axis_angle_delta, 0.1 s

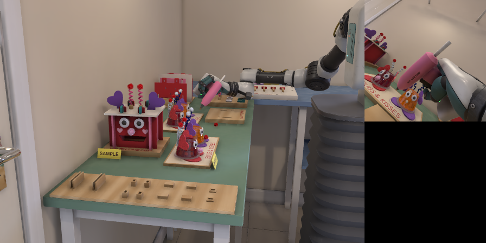R 571 -411 114, 81 38 -44, 37 24 90, 0, tips 0 24 119, 19 32 101, 5 36 103, -8 26 74, -18 29 79. Base. Camera 334 1191 434, 18 -95 -27, -98 -19 0

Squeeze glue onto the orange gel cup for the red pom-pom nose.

position: -3.9 6.8 0.4; rotation: 0.63 0.63 0.46 24.7; gripper: 0.0; thumb: -0.4 0.1 -0.1; index: 0.1 0.1 -0.1; middle: 0.0 -0.1 -0.1; ring: 0.0 0.0 -0.3; little: 0.4 0.0 -0.3
base: 0.0 0.0 0.0
